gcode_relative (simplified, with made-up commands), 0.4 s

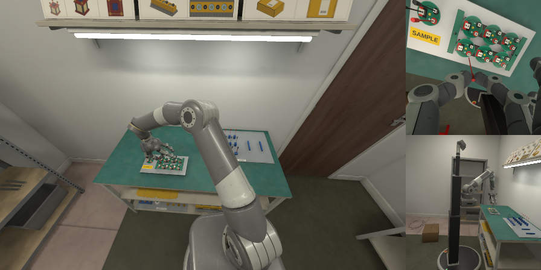R 559 371 168, 1 -11 -99, 10 -99 11, 1, tips 0 -14 175, 30 95 176, 0 11 178, -30 107 171. Base. Head -7 46. Camera 20 147 896, 69 -9 -72, -12 -99 0

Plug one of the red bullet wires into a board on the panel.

G91 G1 X2.6 Y-0.5 Z-10.0 A-0.1 B-0.5 C0.0 S0.4
M100 (index) 0.0 1.1 -0.7
